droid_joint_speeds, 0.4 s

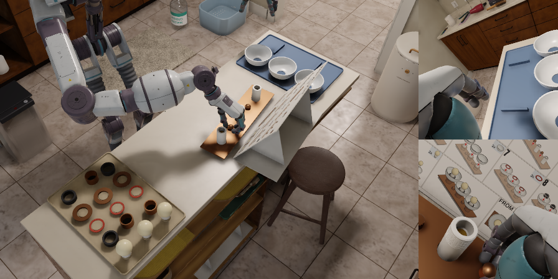R joints 88 16 -77 91 40 -72 49, 757 156 43, -1 -1 -100, 91 41 -1, 21, tips 22 38 153, 34 78 154, 8 80 153. L joints 116 119 -93 137 56 -76 67, 381 611 195, 1 0 -100, -70 -71 0, 119, tips 22 14 152, 34 -130 153, 9 -130 155. Torso joints 490. Camera 1557 -551 1267, -50 38 -78, 60 80 0

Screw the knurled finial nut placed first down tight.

[0.18, 0.10, -0.14, -0.26, 1.17, 0.60, -1.80, 0.87, 0.001, 0.005, 0.002, 0.000, -0.005, 0.003, 0.001, -0.008, 0.002, 0.00, 0.00, 0.01, 0.01, 0.00, -0.01, 0.01, 0.00, 0.000, 0.000, 0.000, 0.000, 0.000, 0.000, 0.000, 0.000, 0.000, 0.000]
